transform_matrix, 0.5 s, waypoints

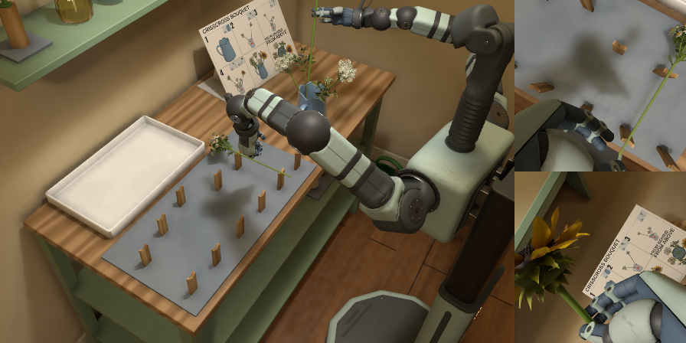R 665 -224 419, 56 82 13, 78 -47 -42, 4, tips 12 32 105, 20 48 106, 5 49 106, -9 35 53. L 523 188 229, 1 -82 -57, 1 -57 82, 20, tips 12 -23 104, 20 -55 106, 6 -56 105, -8 -34 55. Base. Camera -198 965 1184, 48 -51 -71, -73 -68 0
right matrix: 0.281 0.778 0.561 0.665 -0.331 -0.470 0.818 -0.224 0.901 -0.416 0.126 0.419; gripper: 0.004; thumb: 0.012 0.032 0.105; index: 0.020 0.048 0.106; middle: 0.005 0.049 0.106; ring: -0.009 0.035 0.053
left matrix: 1.000 0.005 0.009 0.523 0.011 -0.573 -0.819 0.188 0.001 0.819 -0.574 0.229; gripper: 0.020; thumb: 0.012 -0.023 0.104; index: 0.020 -0.055 0.106; middle: 0.006 -0.056 0.105; ring: -0.008 -0.034 0.055
base: 0.000 0.000 0.000

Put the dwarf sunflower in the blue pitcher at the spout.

right matrix: 0.002 0.853 0.522 0.622 -0.342 -0.490 0.802 -0.291 0.940 -0.180 0.291 0.366; gripper: 0.000; thumb: 0.013 0.036 0.104; index: 0.020 0.046 0.105; middle: 0.005 0.047 0.105
left matrix: 1.000 0.005 0.009 0.522 0.011 -0.573 -0.819 0.188 0.001 0.819 -0.573 0.229; index: 0.020 -0.056 0.106; ring: -0.008 -0.034 0.054
